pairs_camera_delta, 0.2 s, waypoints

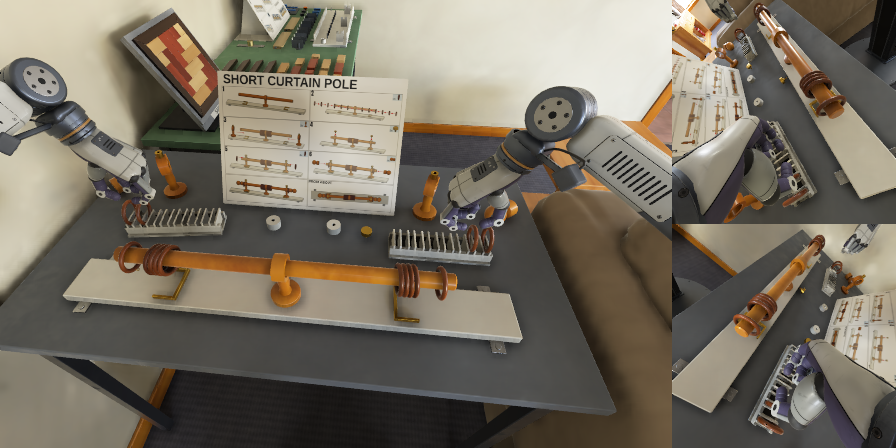R 243 8 586, 23 69 68, -97 9 24, 9, tips 17 29 106, 18 64 108, 6 43 74, -10 40 66, -22 39 59. L -401 -43 633, -23 67 70, -97 -17 -16, 9, tips 18 -29 106, 18 -64 108, 6 -43 74, -10 -41 66, -21 -39 59. Base. Camera 559, 0 -69 -72

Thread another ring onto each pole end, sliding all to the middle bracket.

R: position x=+31 y=-18 z=+39 rotation rx=+0.1 ry=+2.7 rz=-2.6 grip=+1 thumb thumb_x=+0 thumb_y=+0 thumb_z=+0 index index_x=+0 index_y=+0 index_z=+0 middle middle_x=+0 middle_y=+0 middle_z=+0 ring ring_x=+0 ring_y=+0 ring_z=+0 little little_x=+0 little_y=+0 little_z=+0 | L: position x=-20 y=-23 z=+44 rotation rx=+0.5 ry=-4.2 rz=+1.2 grip=+1 thumb thumb_x=+0 thumb_y=+0 thumb_z=+0 index index_x=+0 index_y=+0 index_z=+0 middle middle_x=+0 middle_y=+0 middle_z=+0 ring ring_x=+0 ring_y=+0 ring_z=+0 little little_x=+0 little_y=+0 little_z=+0 | base forward=+0 left=+0 turn_left=+0.0
